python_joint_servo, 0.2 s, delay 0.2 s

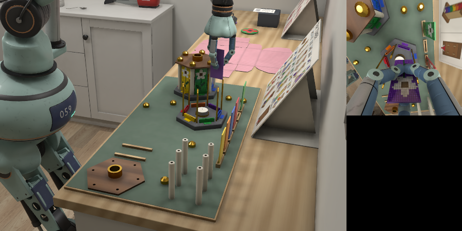R joints -19 33 85 -4 57 63, 517 171 181, -2 -3 -100, 74 -67 1, 1, tips 0 -8 146, 6 3 146, -9 5 147. Torso joints 286. Base. Camera 767 -1017 634, -28 84 -46, 95 32 0
arm.servo_j([-0.327, 0.571, 1.485, -0.076, 0.999, 1.108])
arm.gripper.move(0.001)
arm.move_thumb(0.000, -0.008, 0.146)
arm.move_index(0.006, 0.003, 0.146)
arm.move_middle(-0.009, 0.005, 0.147)
torso.move(0.286)
base.move(0.000, 0.000, 0.000)

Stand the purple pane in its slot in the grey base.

arm.servo_j([-0.327, 0.675, 1.522, -0.098, 0.862, 1.443])
arm.gripper.move(0.000)
arm.move_thumb(0.000, 0.001, 0.142)
arm.move_index(-0.004, -0.003, 0.140)
arm.move_middle(0.004, -0.002, 0.140)
